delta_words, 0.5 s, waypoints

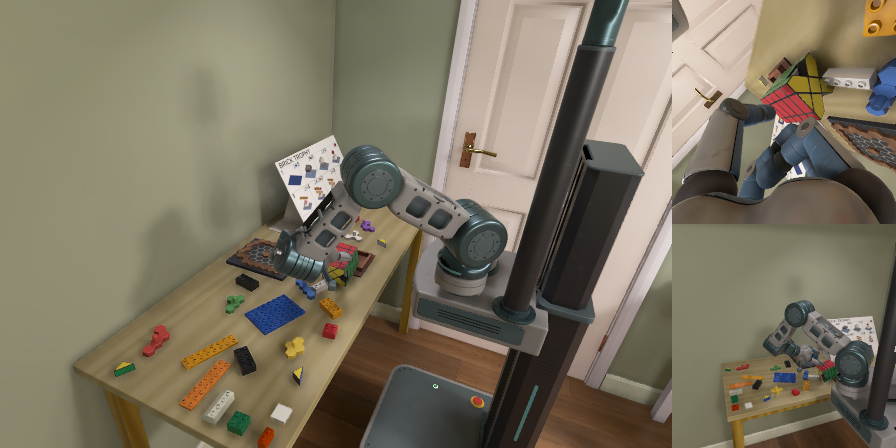R 12 579 923, 35 50 79, -91 0 41, 38, tips 0 -28 158, -23 0 97, 0 28 157, 14 0 131. Base. Camera 701, 2 47 88, 100 -4 0

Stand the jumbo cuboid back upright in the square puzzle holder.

R left 10 down 8 near 13 tipaway 1 cw 2i499500501m500500500r503500498 B500500500
